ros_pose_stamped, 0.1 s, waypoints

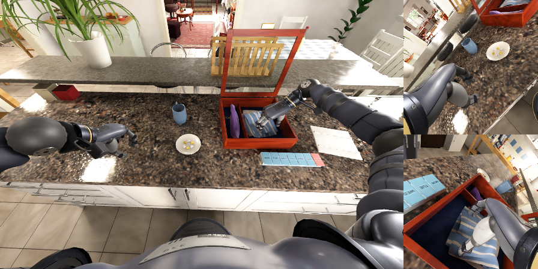R 528 -366 52, 0 3 -100, -11 99 3, 83, tips 10 -17 121, 23 81 125, 6 80 125, -10 41 64, -21 39 58. L 397 223 153, 0 0 -100, -91 42 0, 30, tips 15 -24 124, 24 -69 125, 7 -69 125, -10 -40 66, -22 -39 60. Base. Head -6 52. Camera 125 -7 548, 62 -6 -78, -10 -100 0
right_pose: {position: {x: 0.5281, y: -0.3665, z: 0.0515}, orientation: {x: -0.056, y: 0.998, z: 0.017, w: 0.000}}
right_gripper: {position: 0.0827}
right_thumb: {thumb_x: 0.0104, thumb_y: -0.0172, thumb_z: 0.1207}
right_index: {index_x: 0.0231, index_y: 0.0811, index_z: 0.1252}
right_middle: {middle_x: 0.0062, middle_y: 0.0799, middle_z: 0.1247}
right_ring: {ring_x: -0.0098, ring_y: 0.0406, ring_z: 0.0642}
right_little: {little_x: -0.0214, little_y: 0.0393, little_z: 0.0580}
left_pose: {position: {x: 0.3973, y: 0.2228, z: 0.1530}, orientation: {x: -0.539, y: 0.842, z: 0.000, w: 0.001}}
left_gripper: {position: 0.0298}
left_thumb: {thumb_x: 0.0153, thumb_y: -0.0244, thumb_z: 0.1241}
left_index: {index_x: 0.0235, index_y: -0.0691, index_z: 0.1253}
left_middle: {middle_x: 0.0067, middle_y: -0.0694, middle_z: 0.1253}
left_ring: {ring_x: -0.0098, ring_y: -0.0404, ring_z: 0.0660}
left_little: {little_x: -0.0215, little_y: -0.0386, little_z: 0.0596}
base: {forward: 0.0000, left: 0.0000, turn_left: 0.000}
head: {pan: -0.099, tilt: 0.902}

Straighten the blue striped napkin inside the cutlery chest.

right_pose: {position: {x: 0.5264, y: -0.3666, z: 0.0335}, orientation: {x: -0.074, y: 0.997, z: 0.017, w: -0.001}}
right_gripper: {position: 0.0828}
right_thumb: {thumb_x: 0.0105, thumb_y: -0.0174, thumb_z: 0.1208}
right_index: {index_x: 0.0231, index_y: 0.0812, index_z: 0.1254}
right_middle: {middle_x: 0.0062, middle_y: 0.0809, middle_z: 0.1249}
right_ring: {ring_x: -0.0098, ring_y: 0.0408, ring_z: 0.0637}
right_little: {little_x: -0.0215, little_y: 0.0390, little_z: 0.0579}
left_pose: {position: {x: 0.3975, y: 0.2227, z: 0.1529}, orientation: {x: -0.539, y: 0.842, z: 0.001, w: 0.001}}
left_gripper: {position: 0.0303}
left_thumb: {thumb_x: 0.0152, thumb_y: -0.0245, thumb_z: 0.1241}
left_index: {index_x: 0.0232, index_y: -0.0697, index_z: 0.1254}
left_middle: {middle_x: 0.0067, middle_y: -0.0699, middle_z: 0.1253}
left_ring: {ring_x: -0.0098, ring_y: -0.0404, ring_z: 0.0662}
left_little: {little_x: -0.0210, little_y: -0.0394, little_z: 0.0591}
base: {forward: 0.0000, left: 0.0000, turn_left: -0.001}
head: {pan: -0.093, tilt: 0.902}
